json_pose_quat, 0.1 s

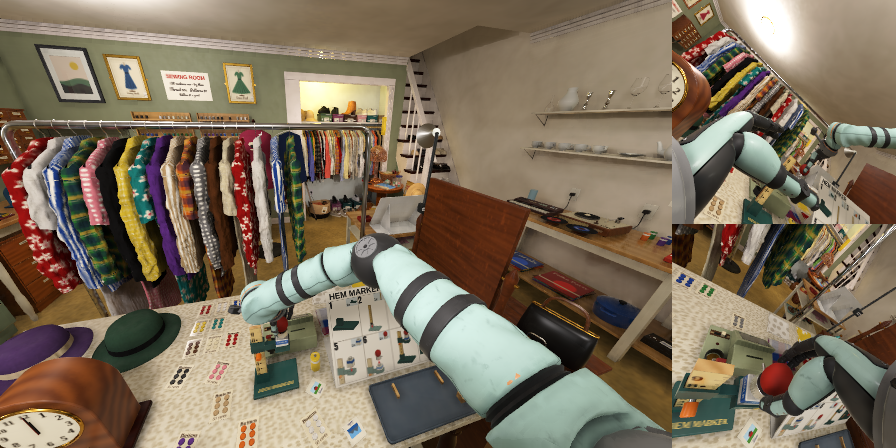R 583 -106 244, 3 3 -100, 72 -69 0, 46, tips 13 10 104, 20 69 105, 5 69 105. L 347 182 266, 21 -96 17, -92 -25 -30, 81, tips 13 10 103, 18 -89 104, 3 -89 105. Base. Camera 88 -38 779, 82 -40 -41, -43 -90 1
{"right": {"position": [0.583, -0.106, 0.244], "rotation": [0.009, -0.920, -0.392, -0.022], "gripper": 0.046, "thumb": [0.013, 0.010, 0.104], "index": [0.020, 0.069, 0.105], "middle": [0.005, 0.069, 0.105]}, "left": {"position": [0.347, 0.182, 0.266], "rotation": [0.383, 0.435, -0.475, 0.662], "gripper": 0.081, "thumb": [0.013, 0.010, 0.103], "index": [0.018, -0.089, 0.104], "middle": [0.003, -0.089, 0.105]}, "base": [0.000, 0.000, 0.000]}

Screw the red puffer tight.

{"right": {"rotation": [0.008, -0.805, -0.592, -0.024], "gripper": 0.047, "thumb": [0.013, 0.009, 0.104]}, "left": {"rotation": [0.382, 0.435, -0.476, 0.662]}}
